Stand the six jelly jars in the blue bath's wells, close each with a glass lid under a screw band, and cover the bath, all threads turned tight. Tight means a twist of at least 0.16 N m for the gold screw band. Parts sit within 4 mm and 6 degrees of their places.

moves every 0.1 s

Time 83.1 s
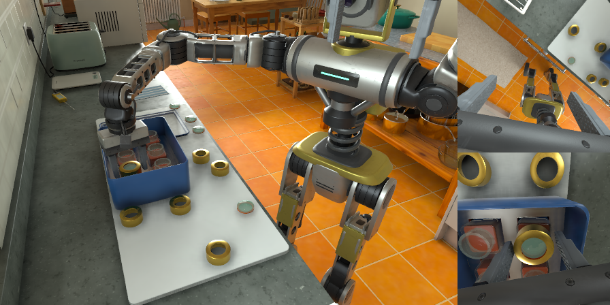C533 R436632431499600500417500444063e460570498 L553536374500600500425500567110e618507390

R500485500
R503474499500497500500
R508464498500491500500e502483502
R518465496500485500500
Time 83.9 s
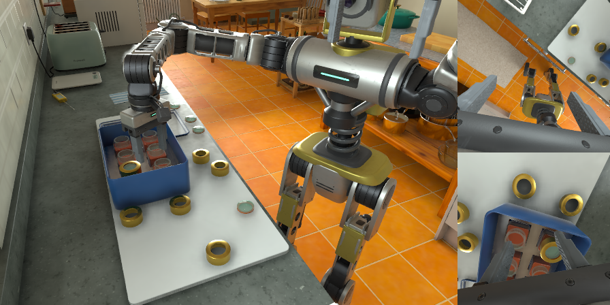C533 R455616426499600500442499418063e461563499 L553536374500600500425500567110e618507390

R544509490500482499500
R544510490500482499500
R544511490500481499500
R544511490500481500500
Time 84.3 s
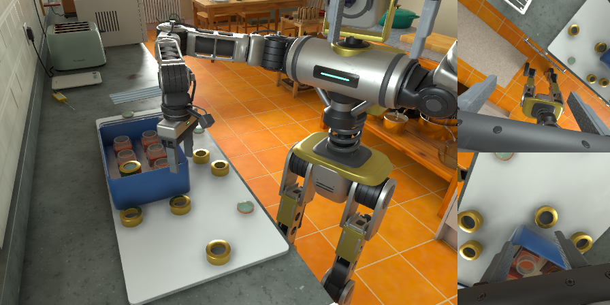C533 R474621422499600500466500406063e461564494 L553536374500600500425500567110e618507390

R543511490500481500500
R543511490500481499500e503498477
R543511490500481499500e504499475
R543512490500482500500
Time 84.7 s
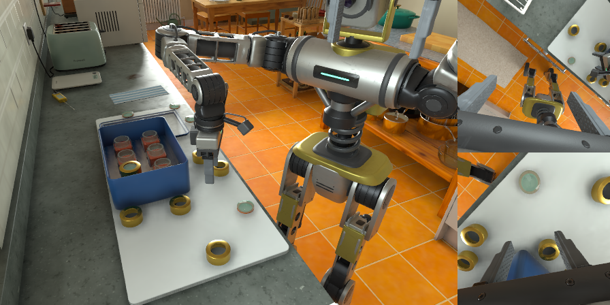C533 R492625418499600500494500400063e462564485 L553536374500600500425500567110e618507390

R542515490500482500500
R539518491500481500500
R536521492500481499500
R527522494500483499500
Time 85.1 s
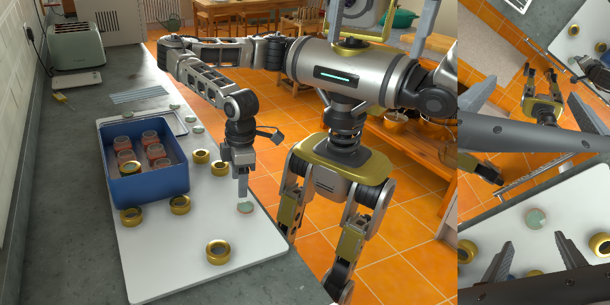C533 R507632415499600500518500402063e465567472 L553536374500600500425500567110e618507390

R515522496500486500500
R506516498500491500500
R501507500500496500500
R500501500
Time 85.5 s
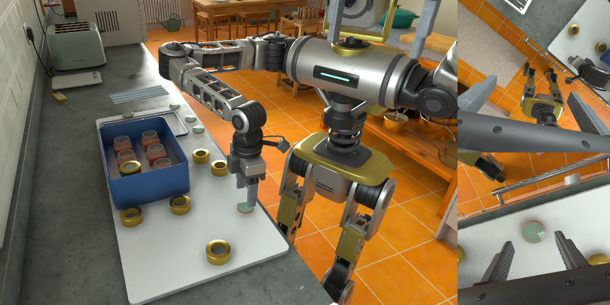C533 R511639414499600500532500405063e466571468 L553536374500600500425500567110e618507390

hold
hold
R500510500500500500491
R499520500
R500522500500500499500
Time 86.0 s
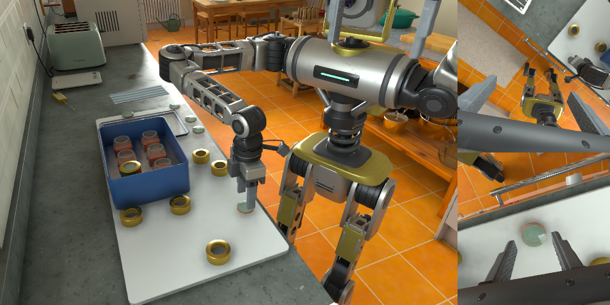C533 R511643414500600500532500405054e466573468 L553536374500600500425500567110e618507390

R500516500
R500510500
R500506500
R500503500
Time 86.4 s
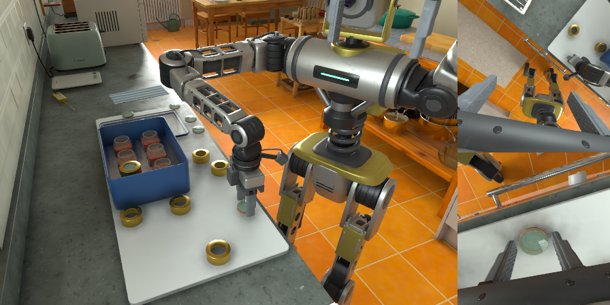C533 R511648414500600500532500405054e466576468 L553536374500600500425500567110e618507390

hold
hold
R500500500500500500460
R500500500500500500460
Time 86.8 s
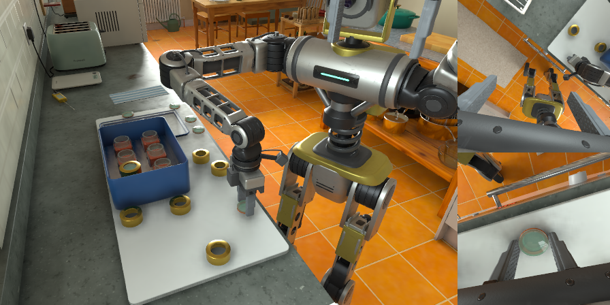C533 R511648414500600500532500405042e466576468 L553536374500600500425500567110e618507390

R500500500500500500460
R500500500500500500490
R499494500500500500490
R499484501500500500490e499488503
R495471502500497500500
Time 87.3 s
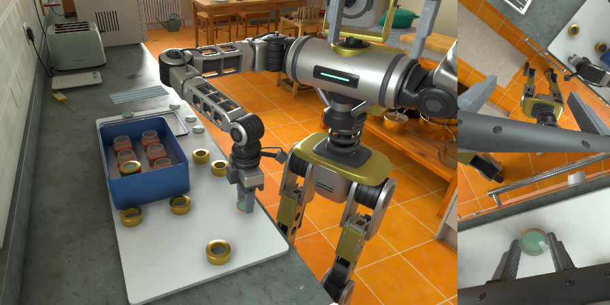C533 R511645414500600500532500405042e466574468 L553536374500600500425500567110e618507390

R490460504500491500500
R482456508500485500500
R474459512500482500500
R466466515500481500500
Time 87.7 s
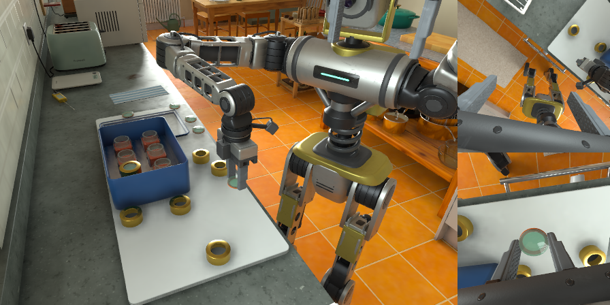C533 R503628417500600499549499413042e463565477 L553536374500600500425500567110e618507390

R460474518500481500500
R456482520500481500500
R455488520501480500500
R454493520501480501500
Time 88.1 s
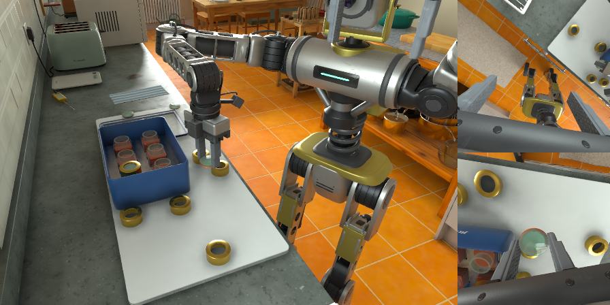C533 R486619425501600500572499430042e461564493 L553536374500600500425500567110e618507390

R453496520500480501500e500500532
R452499521500481500500
R453500521500481500500
R453501521500480501500
